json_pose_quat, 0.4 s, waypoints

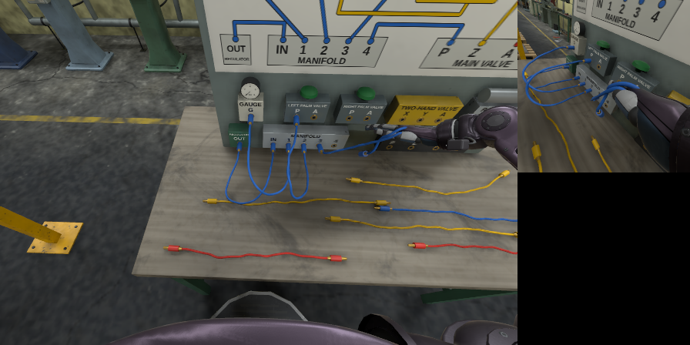R 487 -306 995, -16 37 -92, 89 46 3, 23, tips 41 89 62, 23 120 81, 4 129 86, -15 122 82, -34 103 71. Base. Head 2 56. Camera 129 1 1445, 55 2 -83, 3 -100 0
{"arm": {"position": [0.487, -0.306, 0.995], "rotation": [0.169, -0.508, -0.837, -0.118], "gripper": 0.023, "thumb": [0.041, 0.089, 0.062], "index": [0.023, 0.120, 0.081], "middle": [0.004, 0.129, 0.086], "ring": [-0.015, 0.122, 0.082], "little": [-0.034, 0.103, 0.071]}, "base": [0.000, 0.000, 0.000], "head": [0.027, 0.978]}

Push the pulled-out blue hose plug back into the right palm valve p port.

{"arm": {"position": [0.483, -0.315, 1.011], "rotation": [0.166, -0.506, -0.835, -0.137], "gripper": 0.029, "thumb": [0.056, 0.083, 0.061], "index": [0.023, 0.121, 0.081], "middle": [0.003, 0.129, 0.086], "ring": [-0.015, 0.121, 0.082], "little": [-0.034, 0.102, 0.072]}}
